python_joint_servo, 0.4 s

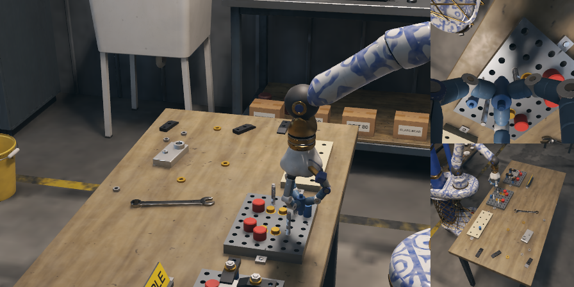R joints -25 11 -38 117 7 55 -8, 421 -68 108, -1 -2 -100, 99 -16 -1, 15, tips 0 -16 132, 13 7 132, -13 7 132. Torso joints 453. Base. Camera 597 1323 944, 1 -90 -44, -100 0 -2
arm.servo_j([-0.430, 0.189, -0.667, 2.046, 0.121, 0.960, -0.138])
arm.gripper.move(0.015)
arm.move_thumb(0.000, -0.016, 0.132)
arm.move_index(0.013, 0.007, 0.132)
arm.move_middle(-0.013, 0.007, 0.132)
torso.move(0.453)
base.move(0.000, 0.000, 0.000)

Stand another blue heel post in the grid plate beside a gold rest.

arm.servo_j([-0.428, 0.286, -0.685, 2.116, 0.231, 0.824, -0.234])
arm.gripper.move(0.000)
arm.move_thumb(0.000, -0.009, 0.128)
arm.move_index(0.003, 0.001, 0.126)
arm.move_middle(-0.004, 0.002, 0.126)
